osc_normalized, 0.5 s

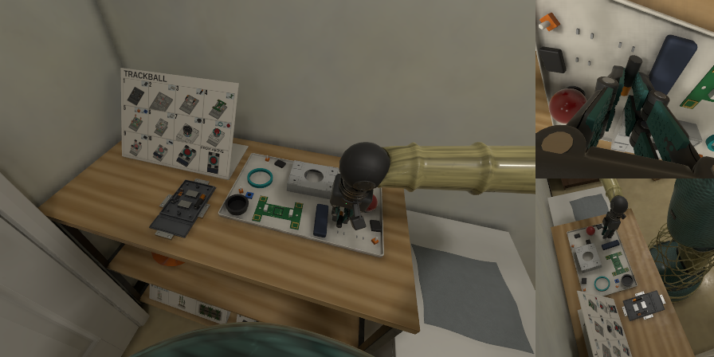R 568 -49 859, 31 0 -95, 0 100 0, 13. Base. Camera 128 22 1376, 68 21 -70, 29 -96 0

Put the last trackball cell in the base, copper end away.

[-0.044, 0.674, 0.119, 0.000, 0.000, 0.000, 0.86, 0.000, 0.000, 0.000]
